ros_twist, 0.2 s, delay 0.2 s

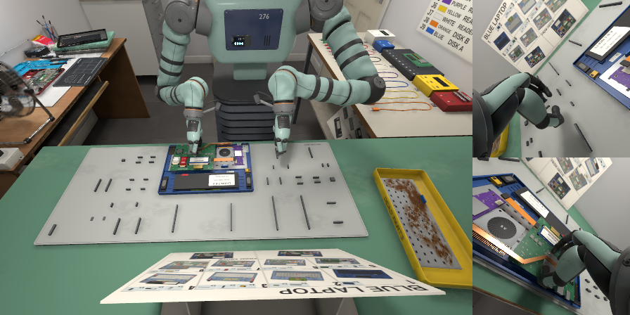R 380 -196 24, 3 0 -100, 99 -13 3, 18, tips 14 18 91, 14 59 92, 5 37 57. L 433 68 79, 0 0 -100, -100 -3 0, 12, tips 14 -22 90, 14 -57 92, 5 -36 62. Base. Camera 928 -59 581, -68 -1 -73, 1 100 -1

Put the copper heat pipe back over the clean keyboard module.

right_twist: {linear: {x: 0.002, y: 0.000, z: -0.031}, angular: {x: 0.00, y: 0.00, z: 0.09}}
right_gripper: {position: 0.003}
right_thumb: {thumb_x: 0.000, thumb_y: 0.000, thumb_z: 0.000}
right_index: {index_x: 0.000, index_y: 0.000, index_z: 0.000}
right_middle: {middle_x: 0.000, middle_y: 0.000, middle_z: 0.000}
left_twist: {linear: {x: 0.000, y: 0.000, z: 0.000}, angular: {x: 0.00, y: 0.00, z: 0.00}}
left_gripper: {position: 0.012}
left_thumb: {thumb_x: 0.000, thumb_y: 0.000, thumb_z: 0.000}
left_index: {index_x: 0.000, index_y: 0.000, index_z: 0.000}
left_middle: {middle_x: 0.000, middle_y: 0.000, middle_z: 0.000}
cmd_vel: {linear: {x: 0.000, y: 0.000}, angular: {z: 0.00}}
